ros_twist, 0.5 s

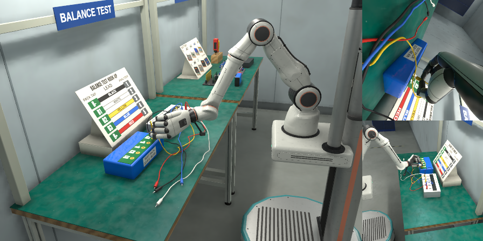R 738 201 116, 98 -8 -20, 8 100 1, 0, tips 25 54 155, 27 78 157, 9 64 89, -14 61 79, -31 59 72. Base. Camera 229 1411 756, 26 -87 -42, -96 -26 -5

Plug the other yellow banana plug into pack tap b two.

twist: {linear: {x: 0.011, y: 0.003, z: 0.023}, angular: {x: 0.00, y: 0.00, z: 0.00}}
gripper: {position: 0.000}
thumb: {thumb_x: -0.001, thumb_y: -0.013, thumb_z: 0.008}
index: {index_x: -0.003, index_y: 0.013, index_z: 0.008}
middle: {middle_x: 0.000, middle_y: 0.000, middle_z: 0.000}
ring: {ring_x: 0.000, ring_y: 0.000, ring_z: 0.000}
little: {little_x: 0.000, little_y: 0.000, little_z: 0.000}
cmd_vel: {linear: {x: 0.000, y: 0.000}, angular: {z: 0.000}}
